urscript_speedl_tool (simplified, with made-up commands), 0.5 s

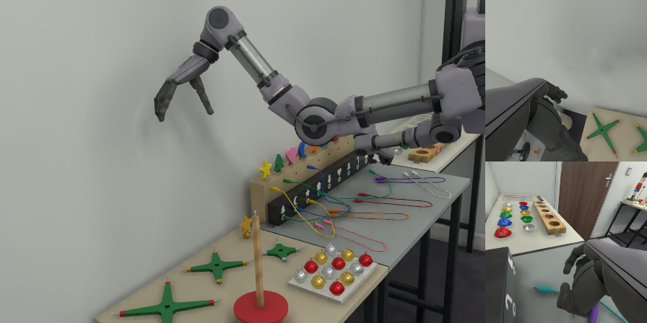R 494 748 1981, -10 90 42, 99 3 17, 6, tips 15 31 108, 22 62 109, 5 44 74, -11 40 66, -27 38 59. L -156 309 1234, 2 99 -10, 98 0 19, 96, tips 15 12 123, 26 -105 124, 5 -106 125, -16 -106 122, -40 -102 103. Base. Camera 806, -2 34 94, 100 6 0

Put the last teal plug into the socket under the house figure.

right: speedl(in_tool([-0.020, 0.009, 0.056, -0.06, 0.03, 0.05]), a=5)
right: rq_move(239)
right: set_thumb([0.000, 0.000, 0.000])
right: set_index([0.000, 0.000, 0.000])
right: set_middle([0.000, 0.000, 0.000])
right: set_ring([0.000, 0.000, 0.000])
right: set_little([0.000, 0.000, 0.000])
left: speedl(in_tool([0.000, 0.000, 0.000, 0.00, 0.00, 0.00]), a=5)
left: rq_move(0)
left: set_thumb([0.000, 0.000, 0.000])
left: set_index([0.000, 0.000, 0.000])
left: set_middle([0.000, 0.000, 0.000])
left: set_ring([0.000, 0.000, 0.000])
left: set_little([0.000, 0.000, 0.000])
set_base([0.000, 0.000, 0.000])
